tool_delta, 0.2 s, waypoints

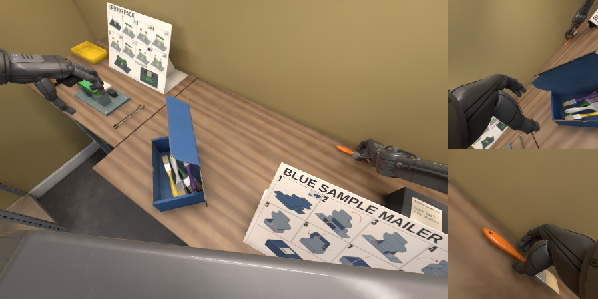R 530 610 370, 7 98 19, 48 -21 85, 28, tips 13 20 104, 20 61 105, 5 61 105, -8 33 56, -18 33 50. L -297 271 303, 13 98 12, -70 18 -69, 60, tips 12 -3 105, 20 -75 106, 5 -76 106, -8 -34 55, -18 -33 50. Base. Head 6 57. Camera 625, 0 84 54, 100 0 0

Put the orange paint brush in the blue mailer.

R500500504500500500492t500503500i500495500m500495500r500500500l500500499 L500498501500500500499t500499500i500500500m500500500r500500500l500500499 B500500500
